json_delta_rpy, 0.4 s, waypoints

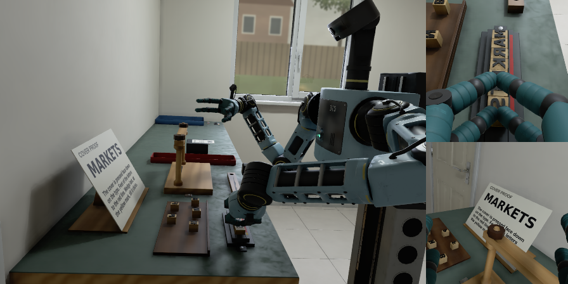R 453 -279 283, 67 74 -7, 74 -65 19, 112, tips 19 -66 131, 19 66 131, -19 66 131, -19 -66 131. L 385 166 65, 3 -77 -64, -100 -4 0, 0, tips 19 6 131, 19 -7 131, -19 -6 131, -19 7 131. Base. Camera 496 932 403, -4 -98 -19, -100 3 5

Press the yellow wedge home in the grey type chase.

{"right": {"position": {"x": 0.0, "y": -0.1, "z": 0.0}, "rotation": {"roll": 0.0, "pitch": -0.1, "yaw": 0.0}}, "left": {"position": {"x": -0.3, "y": -0.2, "z": -6.3}, "thumb": {"thumb_x": 0.0, "thumb_y": -3.5, "thumb_z": -1.6}, "index": {"index_x": 0.0, "index_y": 5.0, "index_z": -2.0}, "middle": {"middle_x": 0.0, "middle_y": 4.6, "middle_z": -2.1}, "ring": {"ring_x": 0.0, "ring_y": -4.6, "ring_z": -1.8}}, "base": {"forward": -0.1, "left": -0.1, "turn_left": 0.0}}
